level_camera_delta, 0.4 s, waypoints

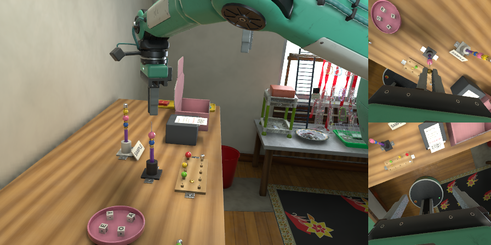R 191 62 892, 0 100 0, 28 0 96, 110. L -71 220 722, 0 100 0, -31 0 95, 12. Base. Camera 414, 2 33 94, 100 -5 0

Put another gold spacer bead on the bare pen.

R500500500 L498511500500500500496 B500500500
